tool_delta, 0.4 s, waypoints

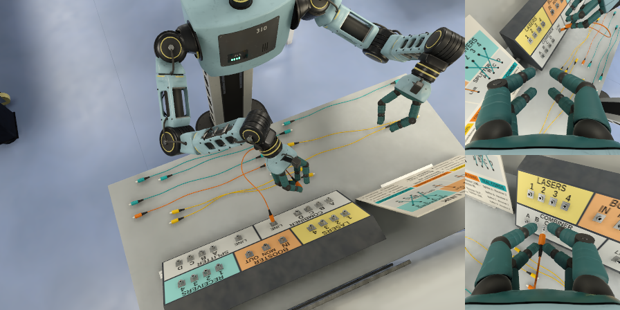R 160 867 283, 56 71 -43, -67 8 -74, 14, tips 19 -15 131, 19 15 131, -19 7 129, -19 -13 130. L 402 777 422, -43 71 -56, -79 0 61, 20, tips 19 18 131, 19 -18 131, -19 -17 131, -19 17 131. Base. Camera 1075, -3 92 39, 100 3 0

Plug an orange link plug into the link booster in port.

R523609487466474530499t500501500i500500500m500495498r495505498 L500500500500501499499t500500500i500500500m500500499r500500500 B500500500
